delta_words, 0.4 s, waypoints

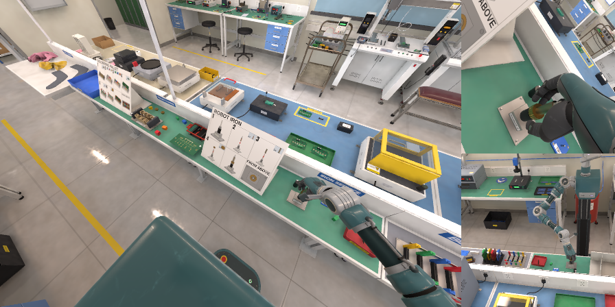R 327 666 271, 0 100 -1, 2 1 100, 33, tips 15 23 124, 23 71 126, 6 71 126, -10 40 62, -22 39 57. Base. Camera 756, 0 80 60, 100 0 0

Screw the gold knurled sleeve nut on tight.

R right 2 ccw 34 close 1t500500500i500500500m500500500r500500503l501500503 B500499500
